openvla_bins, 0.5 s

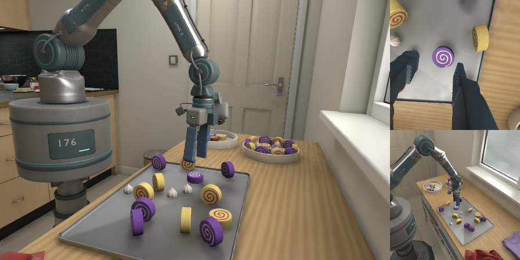R 18 75 782, -4 97 23, 49 -18 85, 62. Base. Camera 335, 3 -97 -23

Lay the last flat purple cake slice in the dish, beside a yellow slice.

127 169 138 128 128 128 175 128 128 128
